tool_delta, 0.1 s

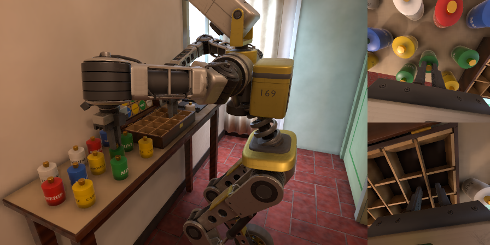R -63 390 1035, 0 100 0, 44 0 90, 34. L -240 360 691, 0 100 0, 44 0 90, 15. Base. Camera 436, -1 39 92, 100 3 0

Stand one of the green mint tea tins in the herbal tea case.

R500502490 L500501492500500500485 B500500500
